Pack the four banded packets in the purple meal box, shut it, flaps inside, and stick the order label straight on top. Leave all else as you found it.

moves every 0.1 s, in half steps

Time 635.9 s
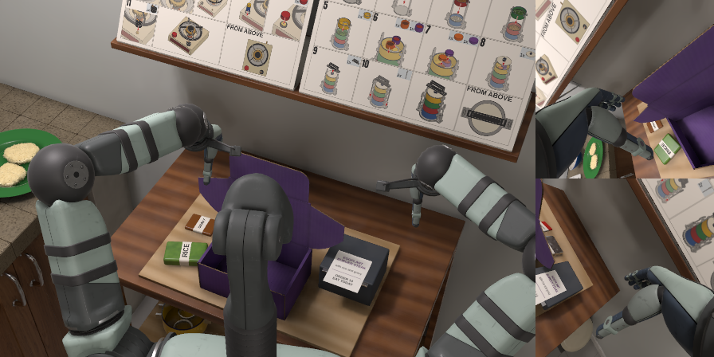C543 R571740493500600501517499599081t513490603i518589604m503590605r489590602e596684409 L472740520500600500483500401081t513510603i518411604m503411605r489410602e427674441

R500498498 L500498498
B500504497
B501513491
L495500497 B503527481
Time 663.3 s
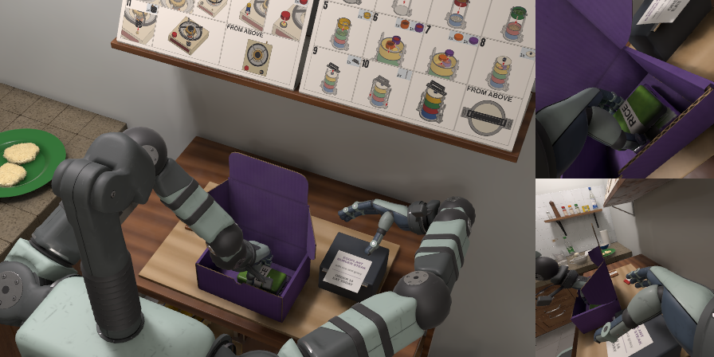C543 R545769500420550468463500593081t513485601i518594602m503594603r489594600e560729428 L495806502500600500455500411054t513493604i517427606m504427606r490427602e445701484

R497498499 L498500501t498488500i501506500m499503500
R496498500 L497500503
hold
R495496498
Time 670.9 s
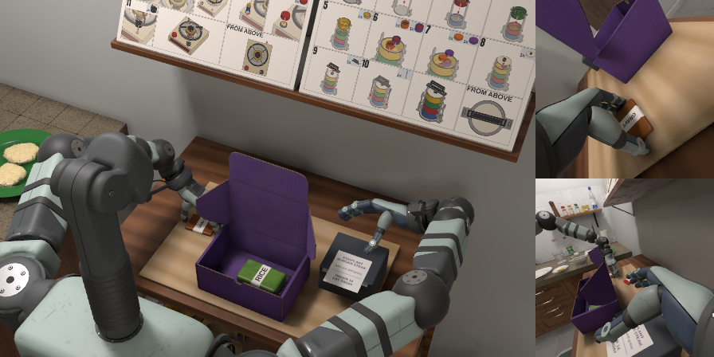C543 R545769500420550468463500593081t513485601i518594602m503594603r489594600e559729428 L461813546501600500407501538076t512504604i517417606m504413605r489415602e403726509

Lt500488500i500509499m500513500r500510500
L497500497t500495500m500512500r500511500
Li500497500m500500501r500503500
Lt500493501i500500502
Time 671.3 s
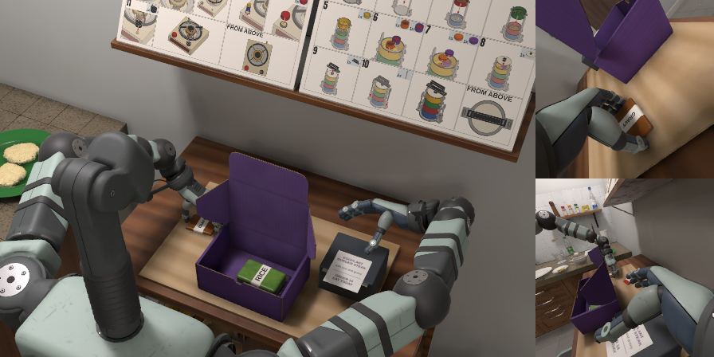C543 R545769500420550468463500593081t513485601i518594602m503594603r489594600e560729428 L461812546500600500407500538067t513500604i518419605m503420605r489422602e404725509

Lt500487501i500502502m500500501
Li500505501m500502500r500503501
Lt500489500m500504500
Li500505500
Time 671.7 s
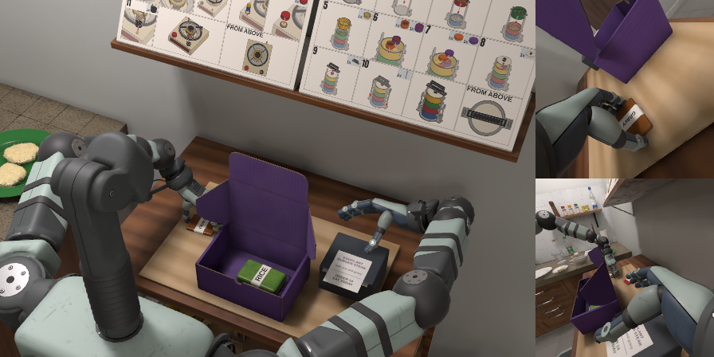C543 R545769500420550468463500593081t513485601i518594602m503594603r489594600e560729428 L461812546500600500407500538065t513497605i518420606m503420605r489421602e404725509

Lr501502500
L497496497t499489500m500504500
L497482497
L491466491
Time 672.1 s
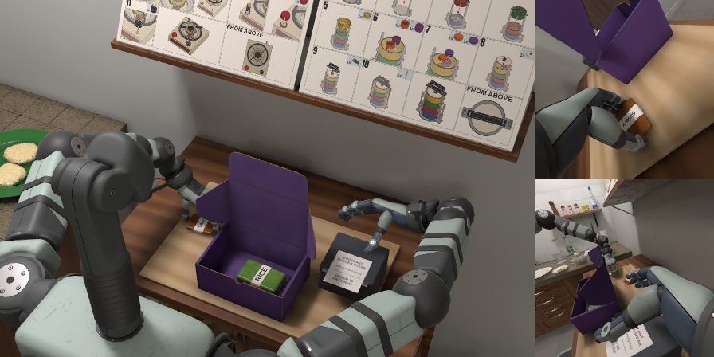C543 R545769500420550468463500593081t513485601i518594602m503594603r489594600e560729428 L461811546500600500407500538064t513497605i518420606m503420605r490421602e403724509

L473454470503504497500
L453450445504506494500e436438485
L435454420505508491500
L433460405507510490500
